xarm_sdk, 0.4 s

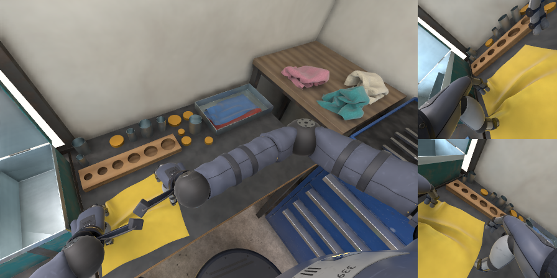R 422 212 87, -1 7 -100, 98 19 1, 72, tips 15 3 125, 24 90 126, 7 90 125, -10 40 66, -22 39 60. L 382 399 37, 0 4 -100, -98 -20 -1, 65, tips 15 -7 124, 24 -87 126, 7 -87 126, -10 -40 66, -21 -39 59. Base. Camera 170 213 665, 55 -26 -80, -33 -94 8
right.set_servo_cartesian([421.7, 212.3, 87.0, 179.6, -4.0, 101.1])
right.set_gripper_position(640)
right.move_thumb(14.9, 3.0, 124.5)
right.move_index(23.9, 90.3, 125.6)
right.move_middle(6.7, 90.3, 125.3)
right.move_ring(-9.8, 40.0, 66.0)
right.move_little(-21.6, 38.7, 59.6)
left.set_servo_cartesian([381.9, 399.3, 36.6, -179.4, 2.1, -78.3])
left.set_gripper_position(572)
left.move_thumb(15.1, -7.4, 124.2)
left.move_index(23.9, -87.2, 125.5)
left.move_middle(6.6, -86.9, 125.6)
left.move_ring(-9.8, -39.8, 65.9)
left.move_little(-21.0, -39.5, 59.1)
base.move(0.0, 0.0, 0.0)

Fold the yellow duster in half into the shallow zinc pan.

right.set_servo_cartesian([421.5, 212.5, 87.0, 179.6, -4.0, 101.1])
right.set_gripper_position(637)
right.move_thumb(14.9, 3.6, 124.4)
right.move_index(23.9, 90.4, 125.6)
right.move_middle(6.7, 90.5, 125.3)
right.move_ring(-9.8, 39.9, 65.9)
right.move_little(-21.4, 38.7, 59.6)
left.set_servo_cartesian([381.1, 399.3, 35.3, -179.4, 2.1, -78.3])
left.set_gripper_position(523)
left.move_thumb(15.1, -15.2, 124.0)
left.move_index(23.9, -81.4, 125.4)
left.move_middle(6.6, -81.6, 125.5)
left.move_ring(-9.9, -39.9, 65.8)
left.move_little(-21.4, -39.5, 58.7)
